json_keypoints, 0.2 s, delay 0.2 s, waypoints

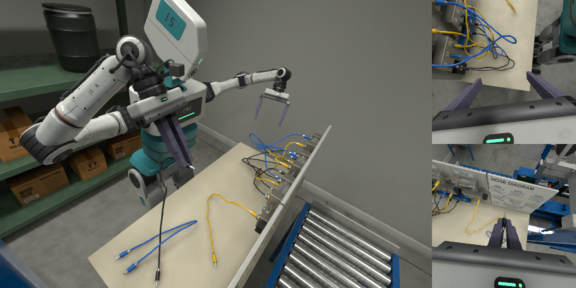R 447 -311 433, 55 6 -83, 11 -99 0, 12. L 381 409 252, 11 -39 -91, -96 -28 0, 128. Base. Camera 703 -580 764, -44 68 -59, 77 62 14
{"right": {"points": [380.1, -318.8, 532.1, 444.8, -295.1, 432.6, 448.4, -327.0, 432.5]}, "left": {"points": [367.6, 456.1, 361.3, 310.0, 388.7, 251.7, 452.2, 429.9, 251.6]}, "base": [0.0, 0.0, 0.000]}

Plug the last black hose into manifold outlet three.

{"right": {"points": [378.2, -288.0, 630.8, 431.8, -245.5, 531.7, 441.7, -262.9, 531.6]}, "left": {"points": [368.1, 456.3, 361.1, 310.1, 389.3, 251.5, 452.5, 429.5, 251.4]}}
